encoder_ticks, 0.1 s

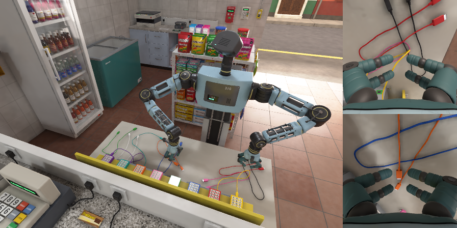R joints 58 56 -91 114 61 -73 -100, 376 -206 54, 0 0 -100, -95 30 0, 25, tips 19 -21 109, 19 21 109, -19 21 109, -19 -21 110. L joints 87 72 -122 133 64 -66 -22, 308 247 95, 0 0 -100, -1 100 0, 21, tips 19 19 109, 19 -19 109, -19 -19 110, -19 18 110. Torso joints 783. Base. Camera 1117 54 1013, -75 -28 -61, -35 94 0
2712,2689,1008,3348,2747,1222,913,25,19,-21,109,19,21,109,-19,21,109,-19,-21,110,3033,2862,665,3562,2776,1295,1798,21,19,19,109,19,-19,109,-19,-19,110,-19,18,110,783,0,0,2048

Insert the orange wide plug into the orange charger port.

2708,2695,1006,3344,2746,1229,906,25,19,-21,109,19,21,109,-19,21,109,-19,-21,109,3033,2862,665,3562,2776,1295,1797,22,19,19,109,19,-19,109,-19,-19,110,-19,19,110,783,0,0,2048
